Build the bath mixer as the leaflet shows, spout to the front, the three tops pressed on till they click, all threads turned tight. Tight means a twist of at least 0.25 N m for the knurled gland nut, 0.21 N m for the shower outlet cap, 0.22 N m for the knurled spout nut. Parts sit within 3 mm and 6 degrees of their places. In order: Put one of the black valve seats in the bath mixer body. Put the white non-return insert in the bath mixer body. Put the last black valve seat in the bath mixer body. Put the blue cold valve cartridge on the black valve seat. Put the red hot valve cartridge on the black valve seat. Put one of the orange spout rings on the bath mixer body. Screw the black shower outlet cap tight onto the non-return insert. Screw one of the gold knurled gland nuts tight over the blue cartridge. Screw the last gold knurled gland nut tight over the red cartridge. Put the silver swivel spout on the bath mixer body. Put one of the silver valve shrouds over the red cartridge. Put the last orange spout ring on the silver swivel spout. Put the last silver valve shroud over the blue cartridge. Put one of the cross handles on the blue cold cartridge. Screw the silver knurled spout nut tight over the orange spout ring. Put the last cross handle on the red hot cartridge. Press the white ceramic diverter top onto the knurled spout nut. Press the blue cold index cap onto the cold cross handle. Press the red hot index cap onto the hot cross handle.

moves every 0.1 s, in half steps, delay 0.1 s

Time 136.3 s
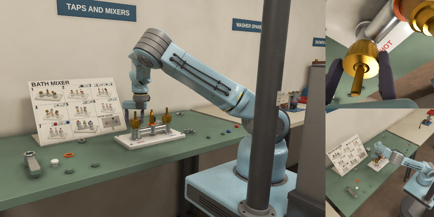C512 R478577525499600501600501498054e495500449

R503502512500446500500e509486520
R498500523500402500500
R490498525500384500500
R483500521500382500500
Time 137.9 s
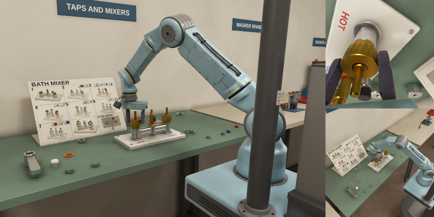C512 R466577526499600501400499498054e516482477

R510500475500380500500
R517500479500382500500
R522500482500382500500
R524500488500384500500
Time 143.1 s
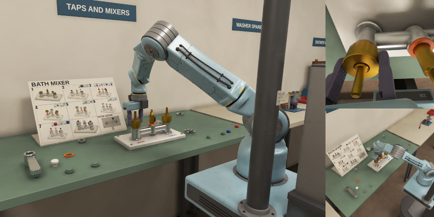C512 R477577529499600501585500552047e499495456

R507502480500612500500
R504502483500590500500
R502502491500546500500
hold
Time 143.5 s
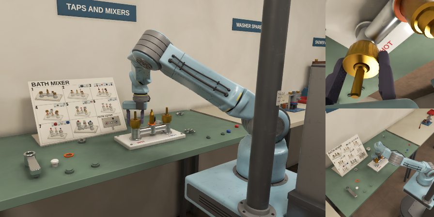C512 R478577525499600501600501493047e494501449

R500502500
hold
R500502500500500500510
R500502500500500500507
hold
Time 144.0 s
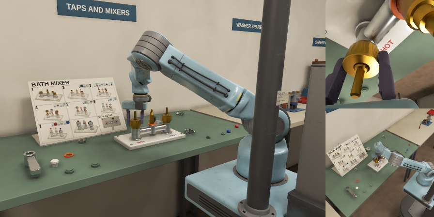C512 R478577525499600501600501492050e494501449

R500500500
hold
R504500501e495510495
R505500505500476500500e499504502
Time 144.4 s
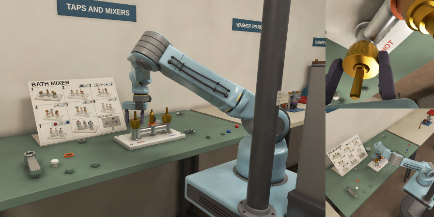C512 R479578525499600501600501492054e493502448

R502500514500430500500
R496498526500396500500
R488500528500382500500
R483500521500382500500
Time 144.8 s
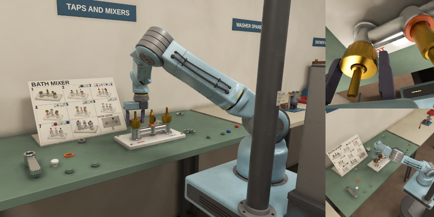C512 R478578530499600500583500556054e498496456

R479498516500380500500
R476498512500380502500
R473500507500382502500
R473500501500382500500
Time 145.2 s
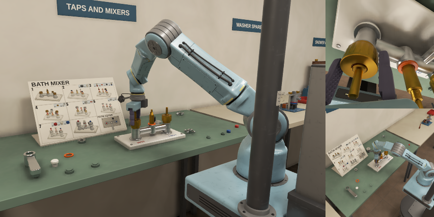C512 R473578532499600501507499600054e504490466

R474500494500382500500
R475500490500382500500
R477500483500382500500
R482500478500382500500
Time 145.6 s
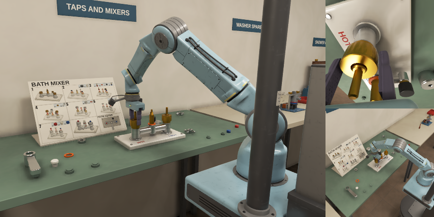C512 R467578530499600501427499568054e509487472

R488500476500382500500
R495500472500380500500
R501500473500380500500
R506500474500382500500
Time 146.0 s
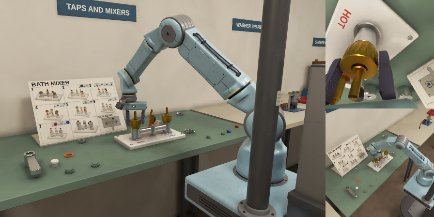C512 R466578525499600501401500485054e515483476

R511500477500382500500
R515500478500382500500
R522498482500380500500
R526500487500380500500
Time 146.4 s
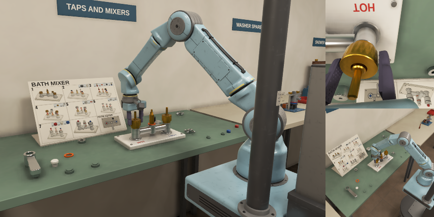C512 R469578520500600501450500414054e523479481

R527500493500382500500e535486524
R527500499500382500500e534488527
R526500506500384500500e535492530
R523500511500388500500
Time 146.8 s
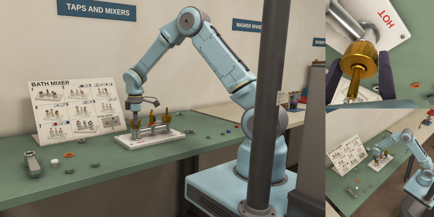C512 R475578520500600501535501406054e530476487

R520500515498390500500
R517500518498390500500
R512500522500392502500
R505500521500398502500
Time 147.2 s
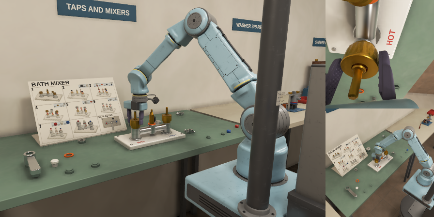C512 R478578524499600501593501463054e537477495

R502500516500434500500
R500502506500474500500
hold
R500500500
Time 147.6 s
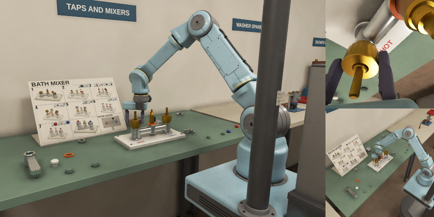C512 R479578525499600501600501492054e539479499

R500500502500500500460
R500500500500500500460
R500500500500502500460
R502500500500502500460
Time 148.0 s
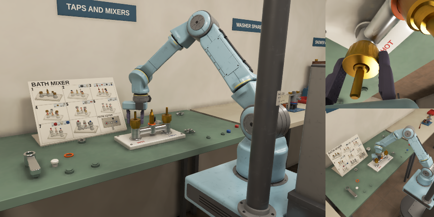C512 R478578526499600501600501492047e539479499

R501500498500506500490
R500500492500540498490
R496500484500582498490
R491500482500604500500
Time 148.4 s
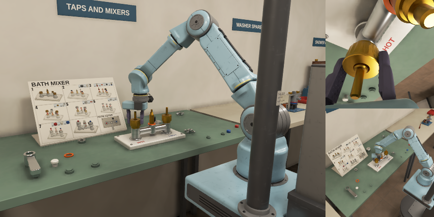C512 R478578524499600501592501462047e537478496

R487500483500608500500
R484500486500612500500
R481500488500614498500
R478500493500614498500
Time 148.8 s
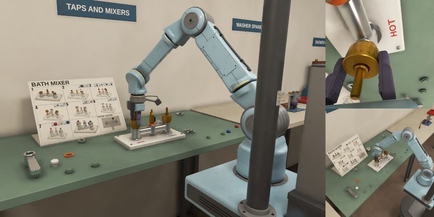C512 R474578520499600501534501406047e531477488

R477500498500612500500
R476500504500612500500
R477500508500612500500
R481500513500614500500
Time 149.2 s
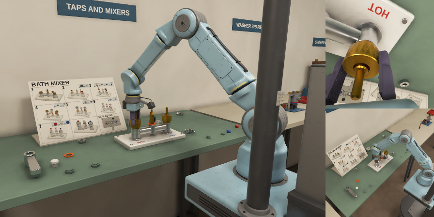C512 R469578521499600501452500412047e523479482

R484500517500614500500e464516470
R486500520500612500500
R491500523500612498500
R496500524500614498500
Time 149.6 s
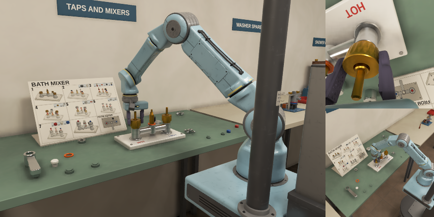C512 R466578524499600500402499479047e516482476

R500500525500614500500
R506500525500612498500
R510500522500614498500
R516500521500612498500
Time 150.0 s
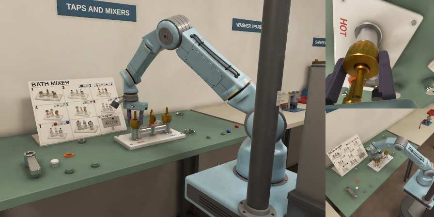C512 R467578529499600500420499560047e510486472

R518500516500612498500
R522500513500614498500
R523500509500614498500
R523500502500614498500
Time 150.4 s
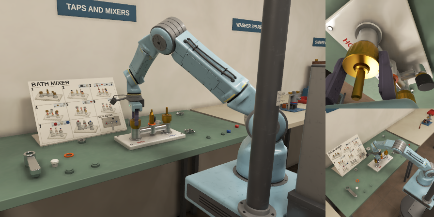C512 R472578532499600501493499600047e505489467

R524500498500612500500
R521500495500604500500
R518500491500594500500
R514502490498582500500
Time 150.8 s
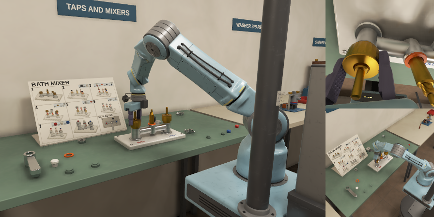C512 R476578530499600501564500577047e501493459

R510502491498574500500e476526471
R508502490498566499500e479526472
R506500490500558498500
R506502490500548500500
